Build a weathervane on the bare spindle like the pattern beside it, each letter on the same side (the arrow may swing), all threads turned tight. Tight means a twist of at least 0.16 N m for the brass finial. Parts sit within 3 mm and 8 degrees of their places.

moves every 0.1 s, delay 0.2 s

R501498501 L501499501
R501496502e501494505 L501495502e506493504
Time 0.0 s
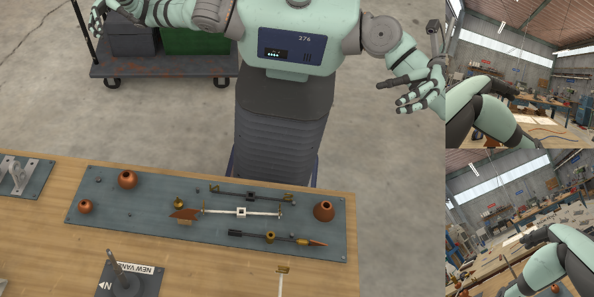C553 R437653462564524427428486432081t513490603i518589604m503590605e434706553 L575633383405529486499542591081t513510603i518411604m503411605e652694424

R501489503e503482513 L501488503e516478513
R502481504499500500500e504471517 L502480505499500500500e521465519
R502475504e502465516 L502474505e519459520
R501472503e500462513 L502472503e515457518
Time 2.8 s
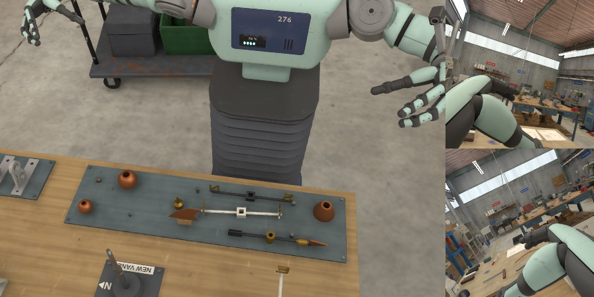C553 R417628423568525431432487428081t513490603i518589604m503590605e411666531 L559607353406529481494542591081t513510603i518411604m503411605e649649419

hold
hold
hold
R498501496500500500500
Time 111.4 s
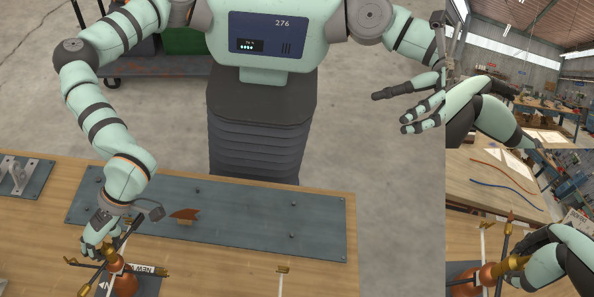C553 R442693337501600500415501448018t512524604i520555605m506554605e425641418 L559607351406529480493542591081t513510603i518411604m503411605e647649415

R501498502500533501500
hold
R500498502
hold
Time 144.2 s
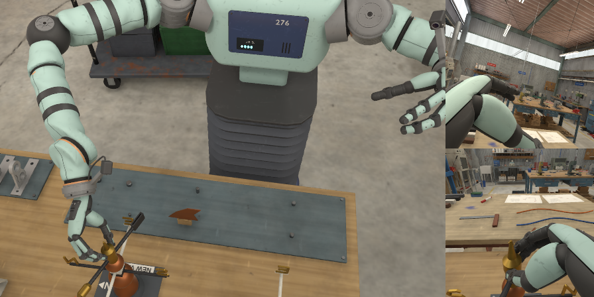C553 R441694338559571463447500415017t511527603i522556605m507556605e403645442 L559607351406529480494542591081t513510603i518411604m503411605e647649415

hold
R499499500500501500500
Rt511526488i497482493m499481490
hold
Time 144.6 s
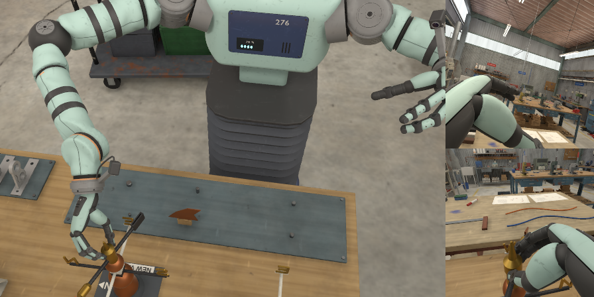C553 R442694338555571456438500422016t508528603i520556606m505556606e403648443 L559607351406529480494542591081t513510603i518411604m503411605e647649415

Rt507515495i498490497m500489495
R499499501500502500500t501502500i500499500m501499500
Rt500499500i500501500m501501500
R501499500499502500500t499499500i500501500m501503501
R501498500499502500500t500499500i500502500m500503500
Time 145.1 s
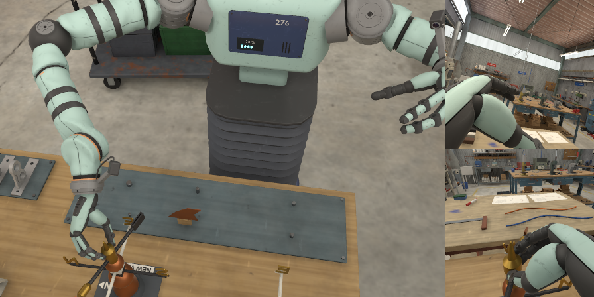C553 R441694338555571456437500422017t509527603i520557606m504556605e403648443 L559607351406529480494542591081t513510603i518411604m503411605e647649415

R501498501500502500500t500498500i500502500m500503500
R500492501t502491500i500507499m500507499e501493498
R500478501t504489501i500505500m501505500
R500464503t504492501m501503500
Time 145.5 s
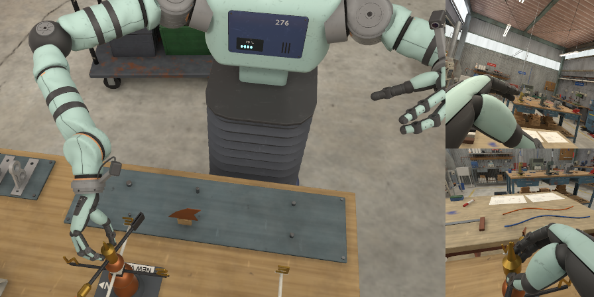C553 R441694338554571454435500424023t508524603i520559606m505559606e403648443 L559607351406529480494542591081t513510603i518411604m503411605e647649415

R498454506500499500500t503497501i500501500
R494455515501497501500
R490466530502494503500
R496480540503491504500
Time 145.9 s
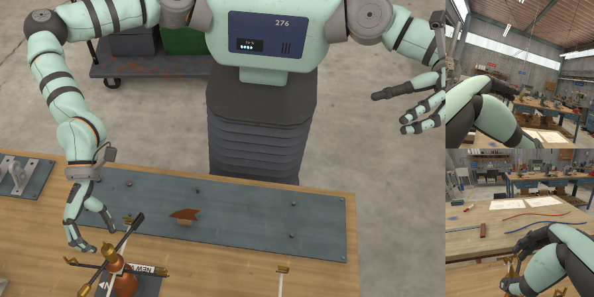C553 R441680339554571454435500424037t512515604i520564606m505564606e402640445 L559607351406529480494542591081t513510603i518411604m503411605e647649415

R515494542503490504500
R531504540503490504500
R537510537503489504500
R535518534503489504500
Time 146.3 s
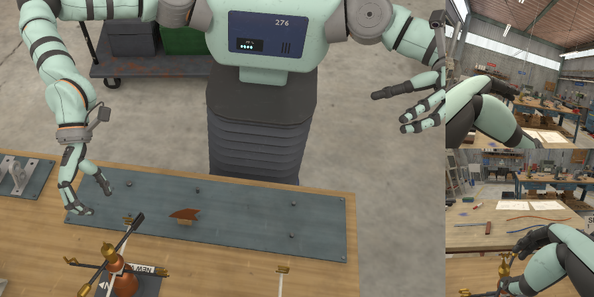C553 R441671354554575463444499417036t512515604i520564605m506564606e399632457 L559607351406529480494542591081t513510603i518411604m503411605e647649415

R529529531503489505500
R521539527503490505500e500509496
R514546522503490504500
R510549518502490504500
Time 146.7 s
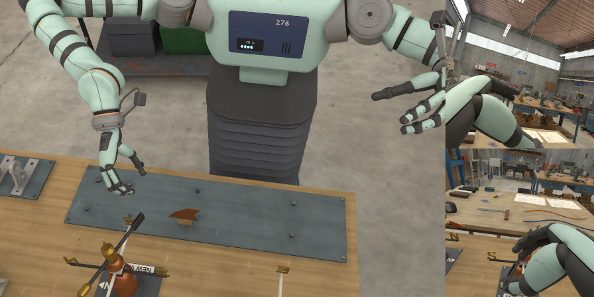C553 R456680369554580474458499409036t512515604i520564605m506564606e398633460 L559607351406529480494542591081t513510603i518411604m503411605e647649415

R509550517502491505500
R510549516502491505500
R512548513501491504500
R513543509501492504500
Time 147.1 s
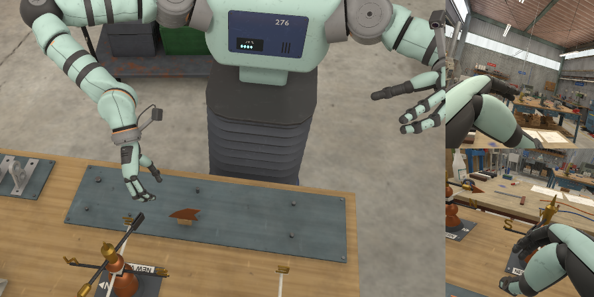C553 R461702378551585484471500404036t512515604i520564605m506564606e397641458 L559607351406529480494542591081t513510603i518411604m503411605e647649415

R512532505501494504500
R509519502500496502500e505513489
R505507501
R502500501500499500500
